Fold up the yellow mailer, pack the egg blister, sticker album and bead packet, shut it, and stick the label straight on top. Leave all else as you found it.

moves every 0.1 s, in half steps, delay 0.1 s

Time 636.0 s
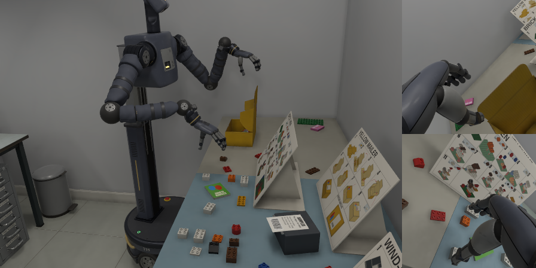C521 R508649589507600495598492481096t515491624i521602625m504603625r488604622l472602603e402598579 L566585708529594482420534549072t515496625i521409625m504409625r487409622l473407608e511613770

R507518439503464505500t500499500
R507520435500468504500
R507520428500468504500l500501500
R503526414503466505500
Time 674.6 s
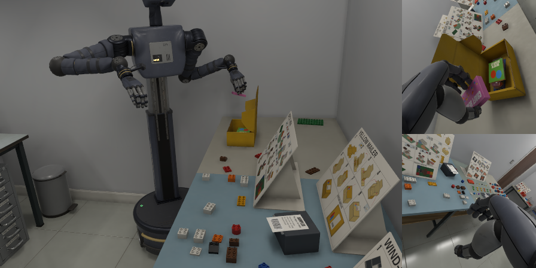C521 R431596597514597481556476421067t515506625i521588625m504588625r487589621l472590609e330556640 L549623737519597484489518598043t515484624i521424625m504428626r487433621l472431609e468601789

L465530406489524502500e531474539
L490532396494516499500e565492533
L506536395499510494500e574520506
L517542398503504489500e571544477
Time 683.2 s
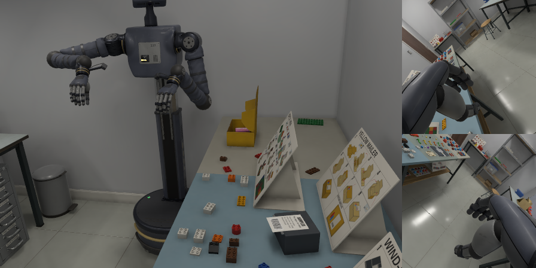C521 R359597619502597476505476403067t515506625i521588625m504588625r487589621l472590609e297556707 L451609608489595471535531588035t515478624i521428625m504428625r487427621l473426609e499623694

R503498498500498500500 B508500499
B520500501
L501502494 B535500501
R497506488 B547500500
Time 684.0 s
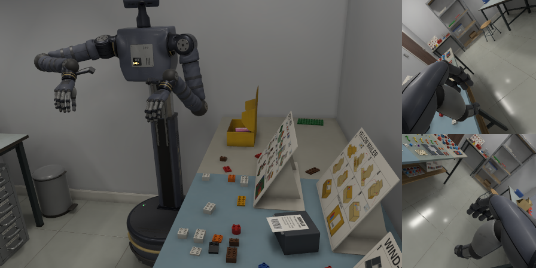C521 R353597590502597476505476403067t515506625i521588625m504588625r487589621l472590609e291556684 L445609579488595471536531588035t515478624i521428625m504428625r487427621l473426609e493623668

B548500500
B537500500
B524500500
hold
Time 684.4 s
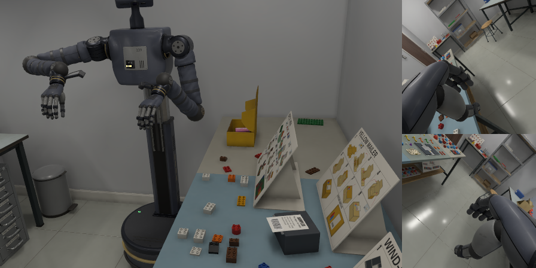C521 R348597571502597477505477403067t515506625i521588625m504588625r487589621l472590609e287556664 L441609559488595472536531588035t515478624i521428625m504428625r487427621l473426609e489623647

B501500504
B498500510
B497500517
B496500523
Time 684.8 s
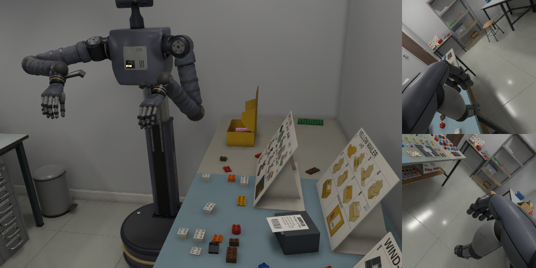C521 R351596571502597476507476403067t515506625i521588625m504588625r487589621l472590609e286556660 L443608561489595471534531589035t515478624i521428625m504428625r487427621l473426609e489623645

R501504494 L501502494 B495500529
B494500535
R502498503 B493500541
B492500547
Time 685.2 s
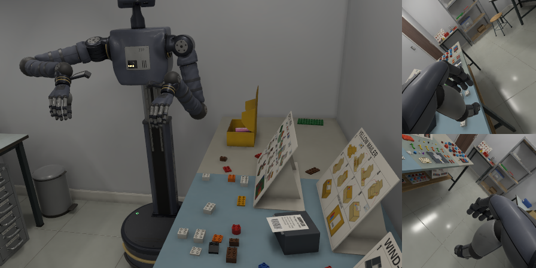C521 R362597566504597477516476404067t515506625i521588625m504588625r487589621l472590609e289556651 L455609564492595470526531591035t515478624i521428625m504428625r487427621l473426609e492623653

R503498501 B491500553
L502500499 B491500558
B490499562
B489499566
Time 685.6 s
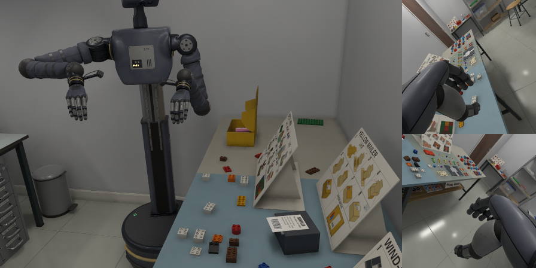C521 R383596561508597477531476408067t515506625i521588625m504588625r487589621l472590609e297556634 L474609575496595469511531594035t515478624i521428625m504428625r487427621l473426609e497623667

L502500503 B489499570
R501498502 B488499573
B487499576
B487499579
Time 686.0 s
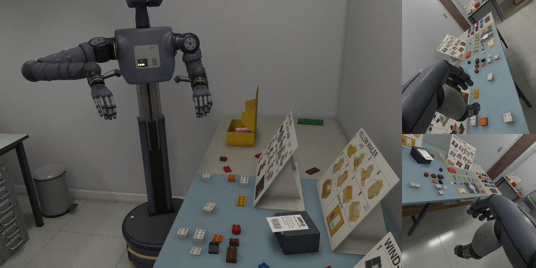C521 R411596561513597480550476417067t515506625i521588625m504588625r487589621l472590609e311556613 L498609593503595469491531595035t515478624i521428625m504428625r487427621l473426609e500623688

B487499582
B487499584
B486499585
B486499586
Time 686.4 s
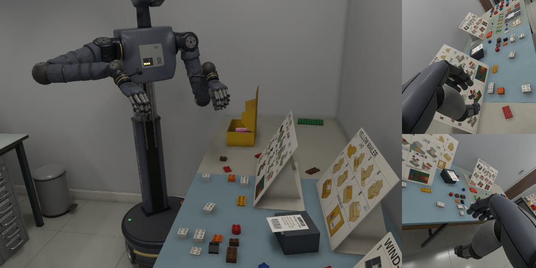C521 R442596567517597483569476431067t515506625i521588625m504588625r487589621l472590609e332556594 L519609620510595471468531589035t515478624i521428625m504428625r487427621l473426609e498623712

B486499587
B486499587
B486499586
B486499584
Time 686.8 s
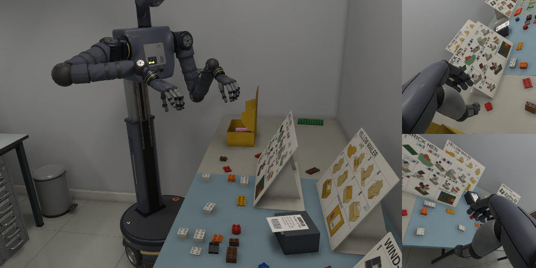C521 R473596581521597488584476451067t515506625i521588625m504588625r487589621l472590609e360556579 L533609652518595474446531578035t515478624i521428625m504428625r487427621l473426609e489623736

B487499583
B487499581
B487499578
B487499575
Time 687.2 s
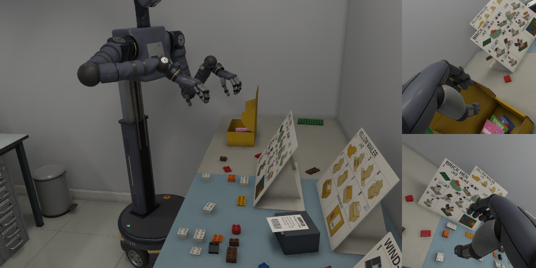C521 R497596602523597494593476473067t515506625i521588625m504588625r487589621l472590609e388556572 L538609686523595480428531563035t515478624i521428625m504428625r487427621l473426609e475623756

B488499571
B489499567
B490499563
B491499559
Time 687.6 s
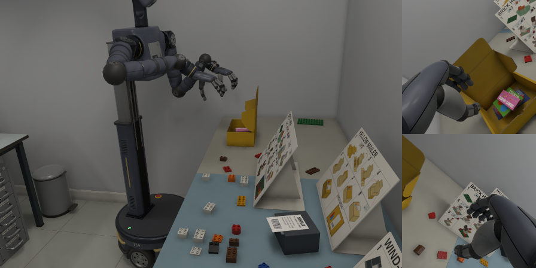C521 R513596624524597499597476493067t515506625i521588625m504588625r487589621l472590609e414556573 L536609714527595485417531546035t515478624i521428625m504428625r487427621l473426609e459623770

B492499553
R499500498 L499500498 B492499547
B493499542
B494499537
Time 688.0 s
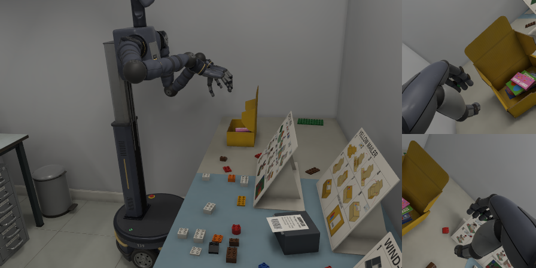C521 R522596642524597502597476509067t515506625i521588625m504588625r487589621l472590609e433556576 L531609735529595489411531533035t515478624i521428625m504428625r487427621l473426609e445623779

B495499531
L502500499 B496499524
B497499518
R498500497 L502500496 B498499512
